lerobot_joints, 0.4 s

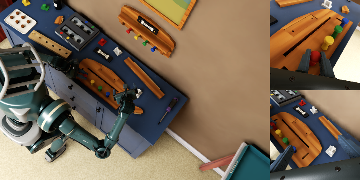R joints 14 58 25 115 -90 90 -41, 437 -364 227, 59 49 -64, 78 -55 29, 110. L joints 37 21 -61 121 -150 63 19, 399 -89 56, 42 -69 -59, -85 -52 0, 22. Torso joints 331. Base. Camera -142 -619 1671, 39 13 -91, 62 -77 16
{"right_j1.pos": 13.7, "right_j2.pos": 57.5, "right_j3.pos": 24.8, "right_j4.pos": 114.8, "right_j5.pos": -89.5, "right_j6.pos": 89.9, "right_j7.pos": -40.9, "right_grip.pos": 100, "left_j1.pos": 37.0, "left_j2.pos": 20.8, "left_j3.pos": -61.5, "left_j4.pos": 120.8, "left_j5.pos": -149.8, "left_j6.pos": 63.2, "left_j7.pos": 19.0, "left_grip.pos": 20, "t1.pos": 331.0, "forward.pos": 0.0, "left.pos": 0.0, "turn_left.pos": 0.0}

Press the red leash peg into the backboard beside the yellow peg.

{"right_j1.pos": 13.7, "right_j2.pos": 57.5, "right_j3.pos": 24.8, "right_j4.pos": 114.9, "right_j5.pos": -89.5, "right_j6.pos": 89.9, "right_j7.pos": -40.9, "right_grip.pos": 100, "left_j1.pos": 36.8, "left_j2.pos": 21.0, "left_j3.pos": -61.5, "left_j4.pos": 120.7, "left_j5.pos": -149.8, "left_j6.pos": 63.0, "left_j7.pos": 18.8, "left_grip.pos": 31, "t1.pos": 330.8, "forward.pos": -0.1, "left.pos": -0.2, "turn_left.pos": 0.0}
